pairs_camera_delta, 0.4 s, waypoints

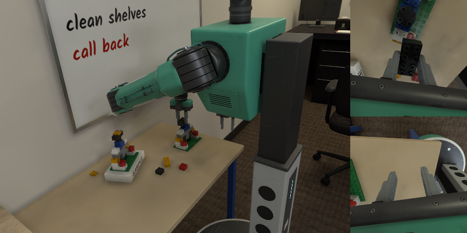R 284 59 1478, 7 91 42, 92 11 -38, 44. L 38 23 1442, 6 90 43, 92 11 -38, 31. Base. Camera 817, -6 -90 -43

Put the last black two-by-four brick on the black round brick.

R: position x=+0 y=+0 z=+0 | L: position x=+11 y=-31 z=+55 rotation rx=+0.9 ry=+8.2 rz=+4.4 grip=-10 | base forward=+0 left=+0 turn_left=+0.0
